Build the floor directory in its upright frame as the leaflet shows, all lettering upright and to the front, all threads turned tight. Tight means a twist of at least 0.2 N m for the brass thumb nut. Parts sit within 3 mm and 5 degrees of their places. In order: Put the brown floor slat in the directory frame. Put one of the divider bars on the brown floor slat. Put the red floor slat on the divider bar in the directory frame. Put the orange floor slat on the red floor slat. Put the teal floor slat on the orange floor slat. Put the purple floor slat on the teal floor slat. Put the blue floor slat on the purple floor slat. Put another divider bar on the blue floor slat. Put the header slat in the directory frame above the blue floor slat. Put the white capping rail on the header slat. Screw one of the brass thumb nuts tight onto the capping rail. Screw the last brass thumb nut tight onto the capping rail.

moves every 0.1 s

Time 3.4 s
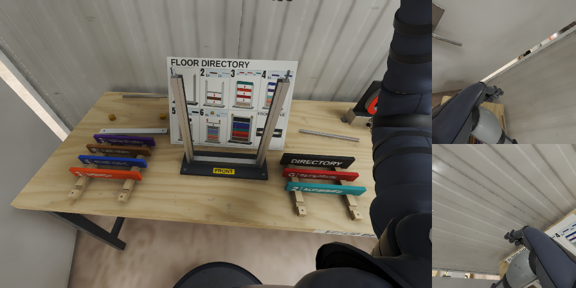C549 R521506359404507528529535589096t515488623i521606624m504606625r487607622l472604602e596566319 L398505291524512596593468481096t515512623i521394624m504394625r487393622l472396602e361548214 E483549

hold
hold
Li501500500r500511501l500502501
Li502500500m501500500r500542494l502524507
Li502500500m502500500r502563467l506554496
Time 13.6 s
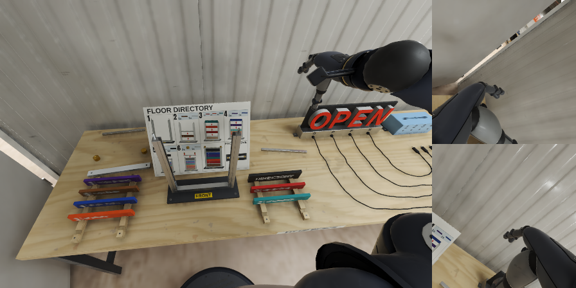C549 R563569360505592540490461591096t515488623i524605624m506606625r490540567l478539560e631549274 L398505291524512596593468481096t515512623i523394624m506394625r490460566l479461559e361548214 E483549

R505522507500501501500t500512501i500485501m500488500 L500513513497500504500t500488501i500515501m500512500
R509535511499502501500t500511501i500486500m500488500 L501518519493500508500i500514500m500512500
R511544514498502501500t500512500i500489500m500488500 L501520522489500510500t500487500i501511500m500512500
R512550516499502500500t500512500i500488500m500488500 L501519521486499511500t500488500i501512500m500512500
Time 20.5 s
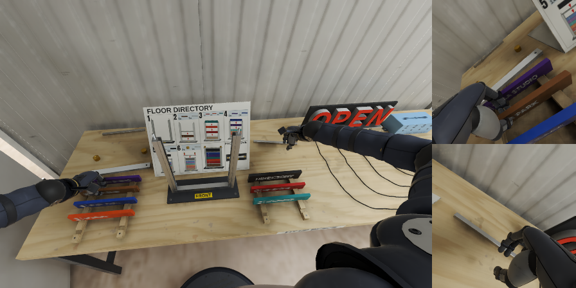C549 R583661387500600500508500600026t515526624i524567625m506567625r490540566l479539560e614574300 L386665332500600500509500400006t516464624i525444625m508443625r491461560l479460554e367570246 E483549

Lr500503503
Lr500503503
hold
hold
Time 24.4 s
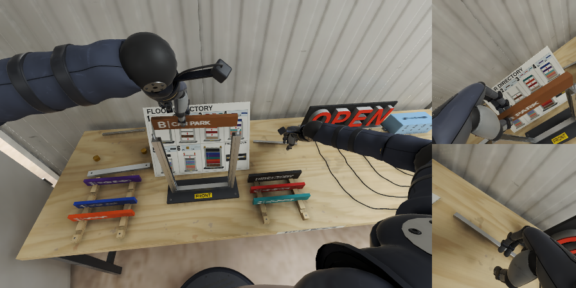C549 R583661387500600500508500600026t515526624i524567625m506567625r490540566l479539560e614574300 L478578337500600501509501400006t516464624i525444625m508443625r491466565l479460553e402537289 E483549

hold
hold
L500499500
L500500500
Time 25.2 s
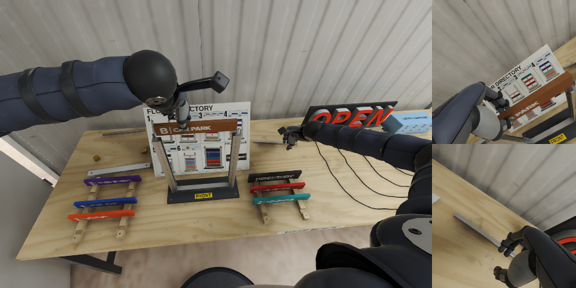C549 R583661387500600500508500600026t515526624i524567625m506567625r490540566l479539560e614574300 L478583337502600502510502401006t516464624i525444625m508443625r491466565l479460553e401541289 E483549

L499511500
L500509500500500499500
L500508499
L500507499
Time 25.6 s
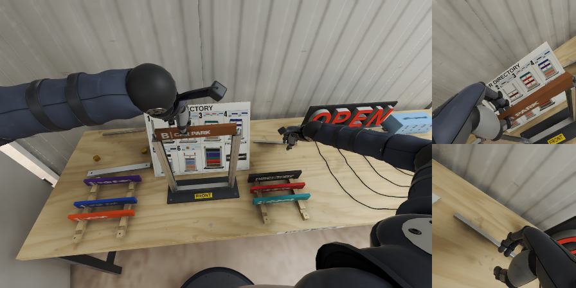C549 R583661387500600500508500600026t515526624i524567625m506567625r490540566l479539560e614574300 L478587337503600502510502401006t516464624i525444625m508443625r491466565l479460553e400544288 E483549

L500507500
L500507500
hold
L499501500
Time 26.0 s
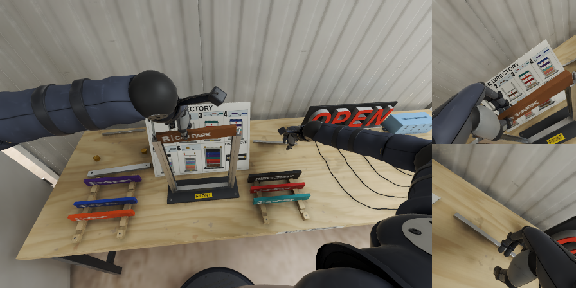C549 R583661387500600500508500600026t515526624i524567625m506567625r490540566l479539560e614574300 L478589337503600502510502401006t516464624i525444625m508444625r491466565l479460553e400545289 E483549

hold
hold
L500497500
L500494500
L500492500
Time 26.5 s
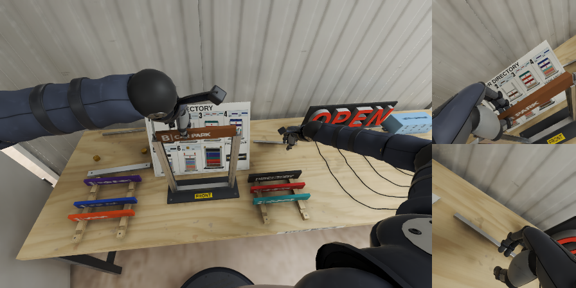C549 R583661387500600500508500600026t515526624i524567625m506567625r490540566l479539560e614574300 L478588337503600502510502401006t516464624i525444625m508444625r491466565l479460553e400545288 E483549

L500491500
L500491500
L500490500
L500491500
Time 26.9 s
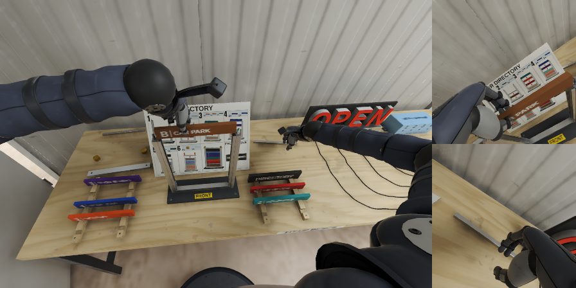C549 R583661387500600500508500600026t515526624i524567625m506567625r490540566l479539560e614574300 L477585337503600502510502401006t516464624i525444625m508443625r491466565l479460553e400543288 E483549

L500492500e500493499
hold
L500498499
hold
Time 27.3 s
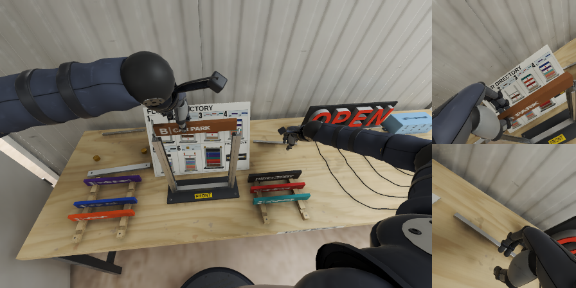C549 R583661387500600500508500600026t515526624i524567625m506567625r490540566l479539560e614574300 L478583337503600502510502401006t516464624i525444625m508443625r491466565l479460553e401541288 E483549

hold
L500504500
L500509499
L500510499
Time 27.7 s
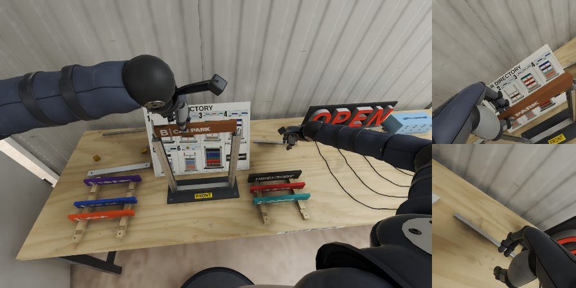C549 R583661387500600500508500600026t515526624i524567625m506567625r490540566l479539560e614574300 L478584337503600502510502401006t516464624i525444625m508443625r491466565l479460553e401542288 E483549

L500508499
L500506500500499500500
L500506500
L499506500
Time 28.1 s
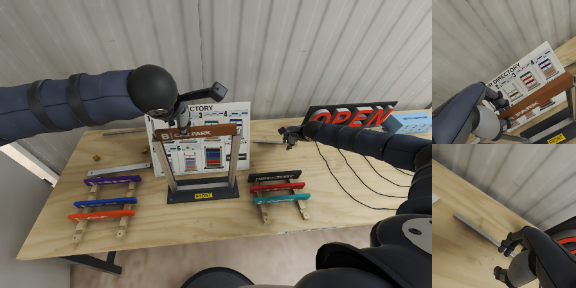C549 R583661387500600500508500600026t515526624i524567625m506567625r490540566l479539560e614574300 L478587337503600502511502401006t516464624i525444625m508443625r491466565l479460553e401544289 E483549

L499506499
L499504499
hold
hold
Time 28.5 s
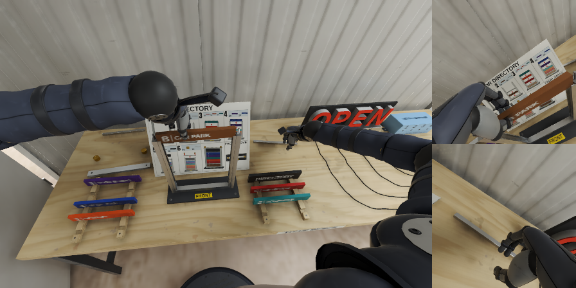C549 R583661387500600500508500600026t515526624i524567625m506567625r490540566l479539560e614574300 L477589337503600502511502401006t516464624i525444625m508443625r491466565l479460553e400545289 E483549

hold
L500506500500500501500
L499513500500500502500
L499520500
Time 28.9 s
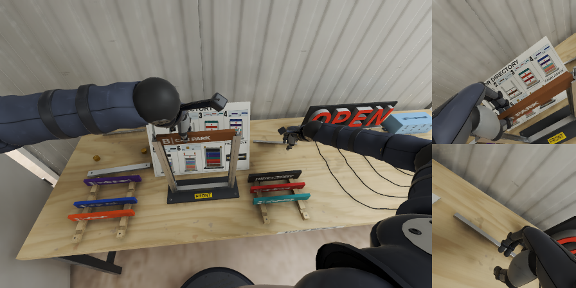C549 R583661387500600500508500600026t515526624i524567625m506567625r490540566l479539560e614574300 L477593337501600502511502401006t516464624i525444625m508443625r491466565l479460553e401546289 E483549

L499525500e501510501
L499529500
L499529500
L499529500
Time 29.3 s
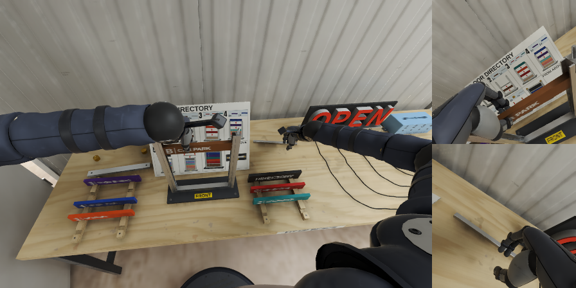C549 R583661387500600500508500600026t515526624i524567625m506567625r490540566l479539560e614574300 L477605337501600502511502401006t516464624i525444625m508443625r491466565l479460553e401552289 E483549

L499529500
L499529500
L499529500e502514500
L499528500
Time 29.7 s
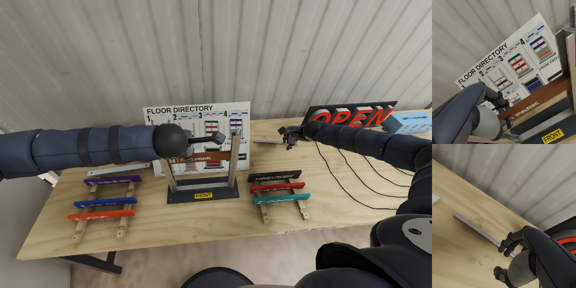C549 R583661387500600500508500600026t515526624i524567625m506567625r490540566l479539560e614574300 L477617337501600502511502401006t516464624i525444625m508443625r491466565l479460553e401559289 E483549

L499528500
L499529500
L499529500
L499529500e502513499
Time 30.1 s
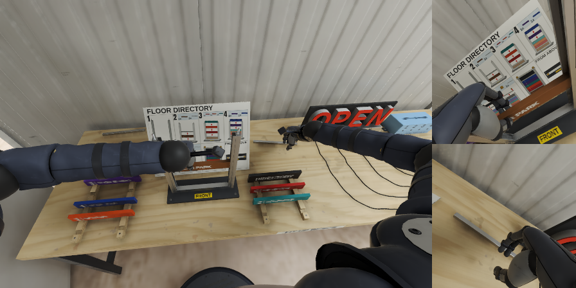C549 R583661387500600500508500600026t515526624i524567625m506567625r490540566l479539560e614574300 L477630337501600502511502401006t516464624i525444625m508443625r491466565l479460553e402566289 E483549

L499529500
L499528500
L499528500
L499529500
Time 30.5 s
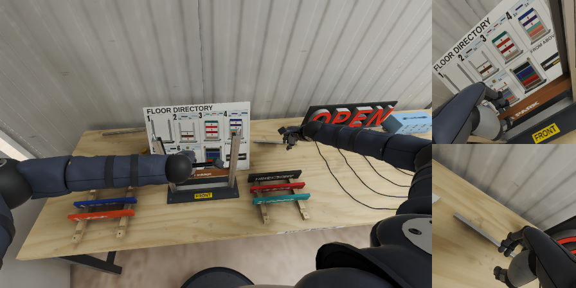C549 R583661387500600500508500600026t515526624i524567625m506567625r490540566l479539560e614574300 L477642337501600502511502401006t516465624i525444625m508444625r491466565l479460553e404572288 E483549

L499529500
L499529500e505514498
L499528500
L499525500
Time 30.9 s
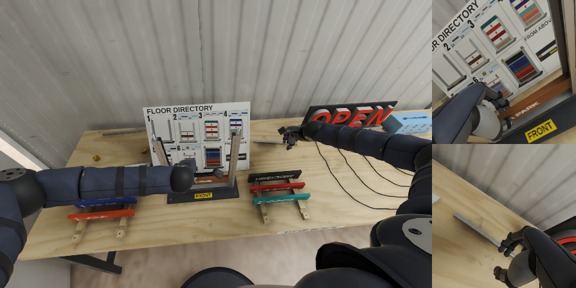C549 R583661387500600500508500600026t515526624i524567625m506567625r490540566l479539560e614574300 L477654337501600502511502401006t516464624i525444625m508443625r491466565l479460553e406579287 E483549

L499522500
L499516500
L500510500
L500505500
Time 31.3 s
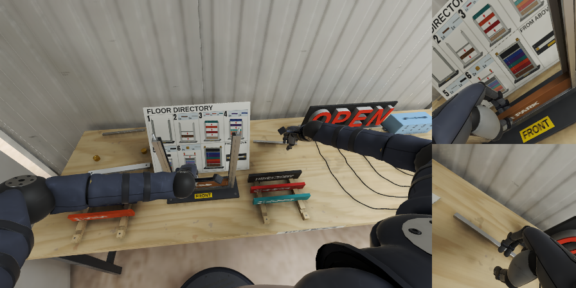C549 R583661387500600500508500600026t515526624i524567625m506567625r490540566l479539560e614574300 L477660337501600502511502401006t516465624i525444625m508444625r491466565l479460553e407584286 E483549

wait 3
Lt502482494i498508497m498509496
Lt500499500i500500501m500501500
Lt500501500i500498500m500499500
Lt500502500i500497500m500497500
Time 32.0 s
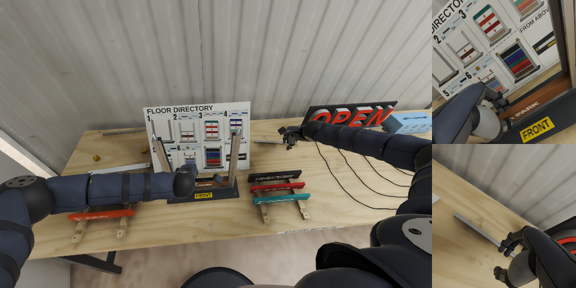C549 R583661387500600500508500600026t515526624i524567625m506567625r490540566l479539560e614574300 L477660337501600502511502401008t516466624i525443626m508443625r491466565l479460553e408584286 E483549

Lt500503499i500496499m500496499
Lt500507500i500493500m500491500r500498500l500500502
Lt500506500m499493500r500497499l500501502
Lt500503500i499496500r500497499l500501505
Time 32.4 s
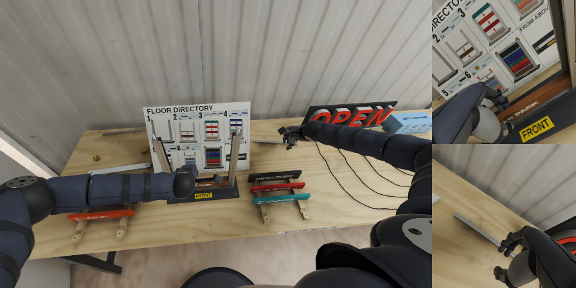C549 R583661387500600500508500600026t515526624i524567625m506567625r490540566l479539560e614574300 L477660337501600502511502401023t516472624i525436625m508434625r491464565l479461554e408584286 E483549

Li499498500r500497499
Lm499500500r500498500
Ll500500502
Lr499499501
hold
L500499500r500499501
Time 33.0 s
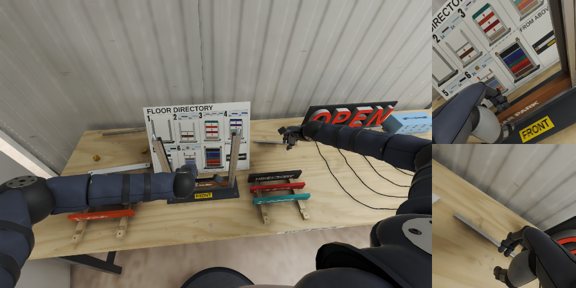C549 R583661387500600500508500600026t515526624i524567625m506567625r490540566l479539560e614574300 L477660337501600502511502401024t516473624i524434625m506433625r490461565l479461559e408584286 E483549

L500496500r500499501
L500491500
L500488500e498490503
L500486499
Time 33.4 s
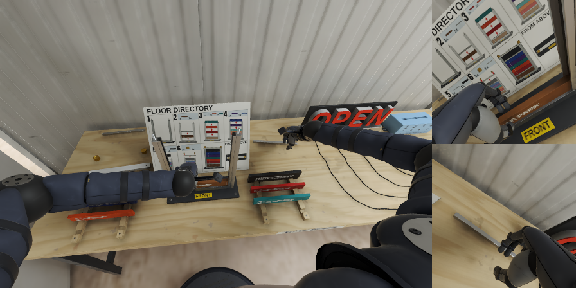C549 R583661387500600500508500600026t515526624i524567625m506567625r490540566l479539560e614574300 L478658337502600502511502401024t516473624i524434625m506433625r490460566l479461559e407582287 E483549

L500488499
hold
hold
hold
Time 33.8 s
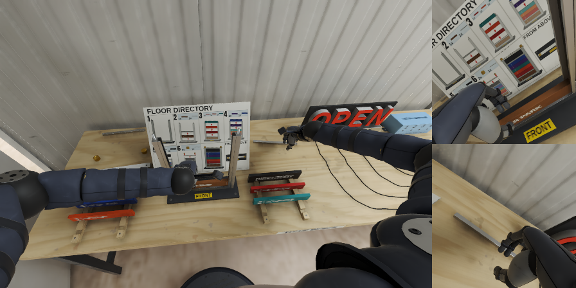C549 R583661387500600500508500600026t515526624i524567625m506567625r490540566l479539560e614574300 L477654337501600502511502401024t516473624i524434625m506433625r490460566l479461560e406580287 E483549

R497493506 L503494496
R493486513 L506489489501501500500t500493499i499503500m500503499r500499499l500499499
R487482522 L512486477504500499500t500499500i499500500m500501500r500499500l500499500
R483485527 L514487465508500497500t500493498i499503499m500504499r500500499l500500499e498506497
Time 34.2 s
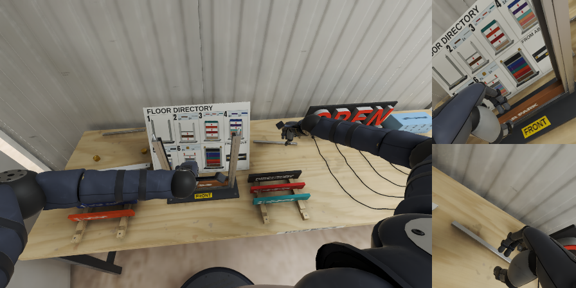C549 R580656392500600500508500600026t515526624i524567625m506567625r490540566l479539560e612574303 L480651332502600505511504401019t516469623i523435625m506435625r490460565l479461559e406580287 E483549

R483496526 L509487456511500496500t500501500i501500500m500500501r500500501l500500501e492509492
R487509521 L497488454513500495500t500495499i500503499m500502499r500500499l500500499e485512485
R493516512 L479489459514500496500t500491498i500505499m500504498r500500497l501500497e473509477
R497516504 L464491466514500497500t499504502i500498501m500498501r500500501l501500500e463503471
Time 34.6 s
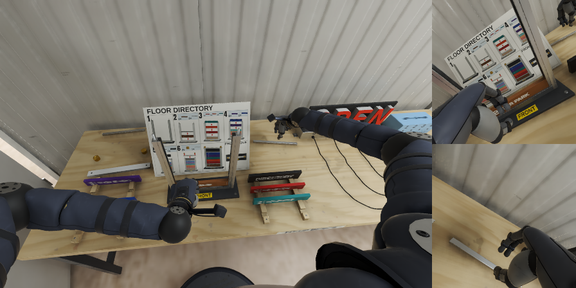C549 R575658401500600499507501600026t515526624i524567625m506567625r490540566l479539560e604578309 L479645315508597523511522403011t516464622i523438624m506438624r490460564l479461558e399584281 E483549

R500510500 L454492474512500500500e459495468
R500504500 L449494482509500502500r500500502l500500502e459487466
L447496489505499505500m500499500r500500501e459480466
L447498492502499506500e462481460
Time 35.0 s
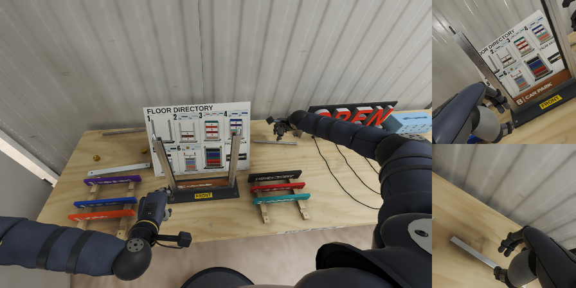C549 R575661402500600500508500600026t515526624i524567625m506567625r490540566l479539560e603580310 L461642308507593536511535407022t515471625i524435625m506434626r490460566l479461559e382579267 E483549

L447498494500499506500e463483452
L447500496499499506500e467487445
L447501498499499506500
L447503499497499506500
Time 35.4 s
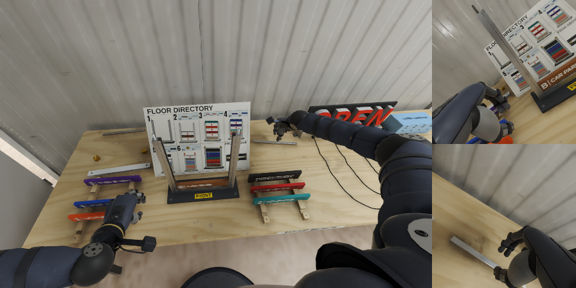C549 R575661402500600500508500600026t515526624i524567625m506567625r490540566l479539560e603580310 L439642305498593536510536407022t515472625i524435625m506434625r490460566l479461559e368573246 E483549

L447504501493500505500e482478454
L446505503488500503500
L446506504485500500500
L446507505484499497500
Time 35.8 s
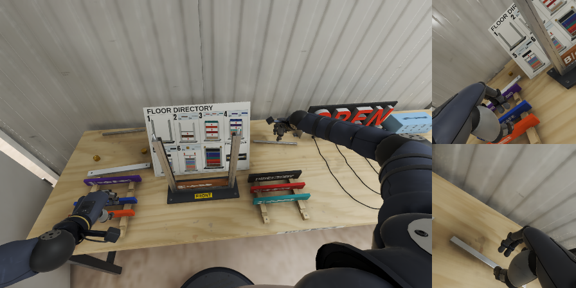C549 R575661402500600500508500600026t515526624i524567625m506567625r490540566l479539560e603580310 L413644306493598521508521403022t515472625i524435625m506434625r490460566l479461559e362563229 E483549

L447509505484499496500
L449510506487500495500
L458509506491500496500e499495492
L468510504495500497500e500502496
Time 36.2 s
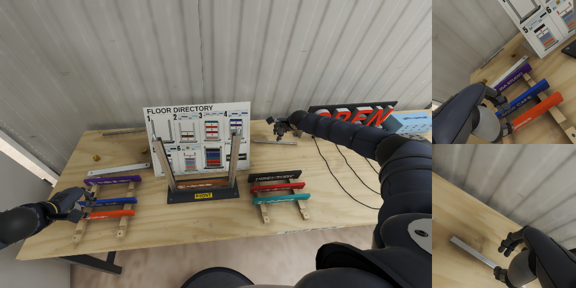C549 R575661402500600500508500600026t515526624i524567625m506567625r490540566l479539560e603580310 L392648308499600502509502400022t515472625i524435625m506434625r490460566l479461559e361557223 E483549

L483513501e500504499
L493513500
L499509499
hold
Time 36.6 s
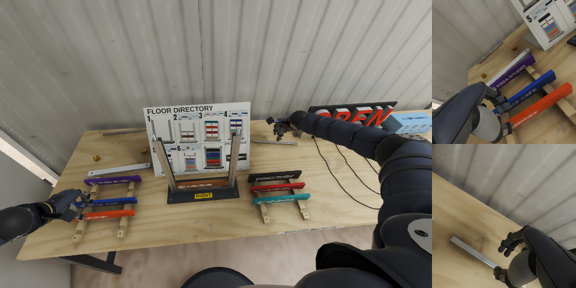C549 R575661402500600500508500600026t515526624i524567625m506567625r490540566l479539560e603580310 L387653308500600500509500400022t515472625i524435625m506434625r490460566l479461559e361559224 E483549

L501500500
hold
hold
hold
R500509499500501500500
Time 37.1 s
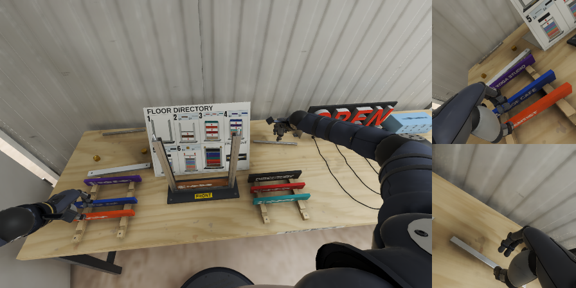C549 R575661402500600500508500600026t515526624i524567625m506567625r490540566l479539560e603580310 L388654308500600500509500400022t515472625i524435625m506434625r490460566l479461559e361559224 E483549

R500518499
R500523499
R500521500
R500517500
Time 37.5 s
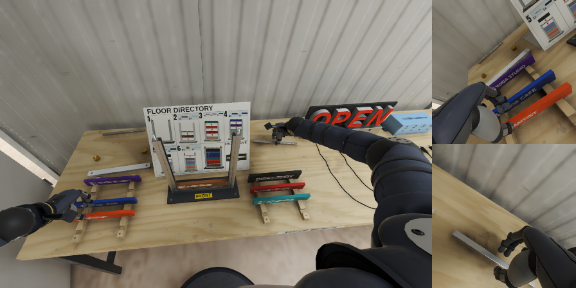C549 R575670401500600500508500600026t515526624i524567625m506567625r490540566l479539560e599584310 L388654308500600500509500400022t515472625i524435625m506434625r490460566l479461559e361559224 E483549

R500511500 L500500500
R500506500
hold
hold
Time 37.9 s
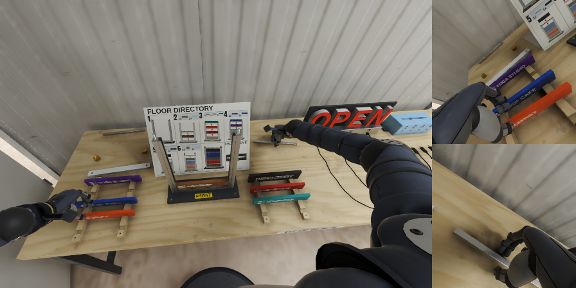C549 R575672402500600500508500600026t515527624i524567625m506567625r490540566l479539560e598586311 L388654308500600500509500400022t515472625i524435625m506434625r490460566l479461559e362559224 E483549

hold
R501501500
R501500499
hold
R500499500
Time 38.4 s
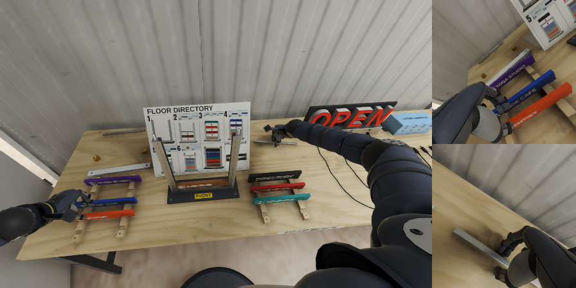C549 R575672401500600500508500600025t515527624i524567625m506567625r490540566l479539560e598585311 L388654308500600500509500400022t515472625i524435625m506434625r490460566l479461559e361559224 E483549

hold
hold
Rt500504500i500497500m500496500
Rt500505500i500496500m500495500
Rt500505500i500496500m500495500
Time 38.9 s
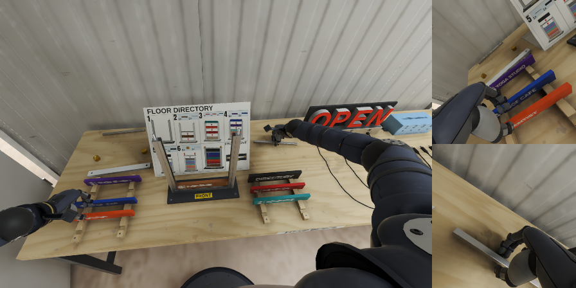C549 R575672401500600500508500600018t515530624i524564625m506563625r490540566l479539560e598585311 L388654308500600500509500400022t515472625i524435625m506434625r490460566l479461559e361559224 E483549

Rt500504500i500496500m500495500
Rt500504500i500496500m500495500
Rt500504500i500496500m500495500
Rt500504500i500495500m500495500
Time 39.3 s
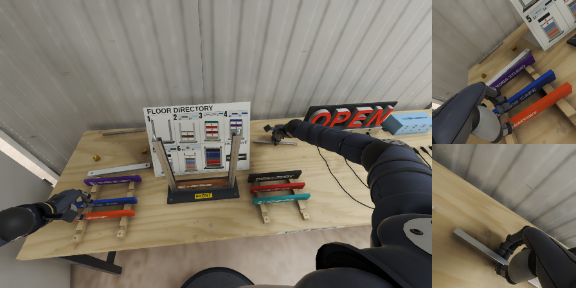C549 R575672402500600500508500600010t515534625i524559625m506558626r490540566l479539560e598585311 L388654308500600500509500400022t515472625i524435625m506434625r490460566l479461559e361559224 E483549

Rt500499500i500495500m500500499
Rt500502499i500499500m500498499
Rt501512496i499497498m500494497r500501499l500500499
Rt502521493i498493497m500490496r500500497l500500497
